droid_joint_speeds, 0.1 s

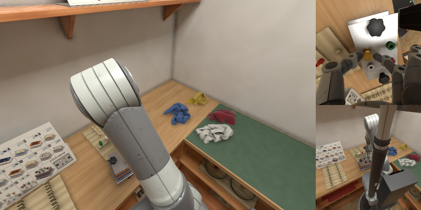R joints -29 24 -36 121 6 55 161, 476 -9 1020, -11 3 -99, -95 28 11, 26, tips 0 -27 175, 30 108 170, 0 23 178, -30 105 172. Torso joints 841. Base. Head -35 41. Camera 9 109 1718, 62 -43 -66, -57 -82 0

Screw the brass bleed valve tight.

[0.00, 0.00, 0.00, 0.00, 0.00, 0.00, 0.00, 0.80, 0.000, 0.000, 0.000, 0.000, 0.033, -0.024, 0.000, 0.014, -0.001, 0.000, 0.033, -0.021, 0.000, 0.000, 0.000, 0.00, 0.00, 0.00]
